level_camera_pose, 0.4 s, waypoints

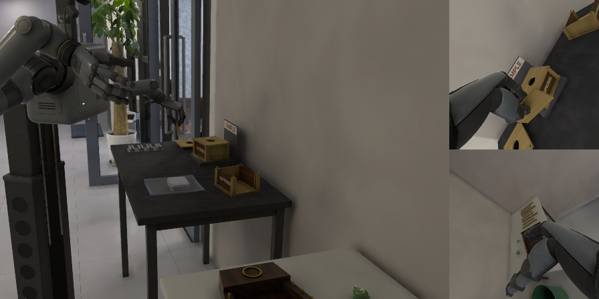R -225 110 1044, 92 27 28, 15 40 -90, 96, tips 17 -13 122, 29 106 123, 6 107 125, -18 107 121. L -223 453 2125, 18 96 21, -98 17 7, 0, tips 16 -40 123, 24 -55 124, 6 -55 124, -13 -55 120. Base. Camera 1460, 1 26 96, 100 -2 0
R444527511592527528515540410096t500500500i500500500m500500500r500500500 L444613781518596521402517507000t500500500i500500500m500500500r500500500 B500500500

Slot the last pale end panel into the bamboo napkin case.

L465611751531594511409526534000t505472486i499516492m500508496r500503499
